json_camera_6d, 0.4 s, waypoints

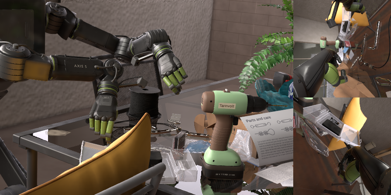R -113 131 1435, -6 98 19, -4 19 -98, 0, tips 18 36 106, 19 53 107, 7 44 69, -10 40 61, -21 40 55. L 109 -11 1588, 53 84 6, 16 -17 97, 13, tips 17 -27 106, 17 -67 107, 7 -43 74, -10 -40 66, -21 -40 59. Camera 481, 7 -97 -24
{"right": {"position": [-0.113, 0.131, 1.435], "rotation": [0.997, 0.066, -0.030, -0.042, 0.186, -0.982], "gripper": 0.000, "thumb": [0.018, 0.036, 0.106], "index": [0.019, 0.053, 0.107], "middle": [0.007, 0.044, 0.069], "ring": [-0.010, 0.040, 0.061], "little": [-0.021, 0.040, 0.055]}, "left": {"position": [0.109, -0.011, 1.588], "rotation": [-0.830, 0.511, 0.223, 0.158, -0.168, 0.973], "gripper": 0.013, "thumb": [0.017, -0.027, 0.106], "index": [0.017, -0.067, 0.107], "middle": [0.007, -0.043, 0.074], "ring": [-0.010, -0.040, 0.066], "little": [-0.021, -0.040, 0.059]}}

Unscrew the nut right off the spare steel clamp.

{"right": {"position": [-0.111, 0.134, 1.433], "rotation": [0.711, -0.126, 0.692, 0.702, 0.167, -0.692], "gripper": 0.000, "thumb": [0.019, 0.041, 0.104], "index": [0.020, 0.048, 0.105], "middle": [0.007, 0.044, 0.064], "ring": [-0.010, 0.040, 0.058], "little": [-0.021, 0.041, 0.053]}, "left": {"position": [0.109, -0.010, 1.588], "rotation": [-0.830, 0.510, 0.224, 0.158, -0.170, 0.973], "gripper": 0.014, "thumb": [0.018, -0.027, 0.106], "index": [0.017, -0.068, 0.108], "middle": [0.007, -0.044, 0.073], "ring": [-0.010, -0.041, 0.065], "little": [-0.022, -0.040, 0.058]}}
